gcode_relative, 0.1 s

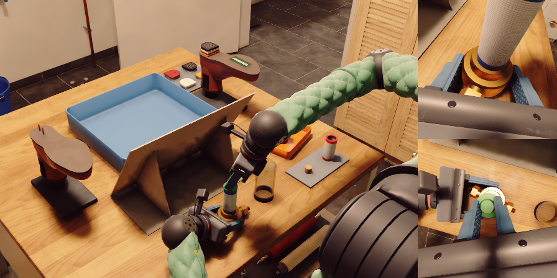R 573 1 145, 36 17 -92, 43 -90 0, 20. L 575 3 21, 8 -91 -42, -100 -9 0, 68. Camera -67 692 993, 58 -55 -60, -69 -73 1

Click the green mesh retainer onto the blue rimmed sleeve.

T1 G91 G1 X0.0 Y0.0 Z0.0 A0.0 B0.0 C0.0 S44.2
T2 G91 G1 X0.0 Y0.0 Z0.0 A0.0 B0.0 C0.0 S57.7
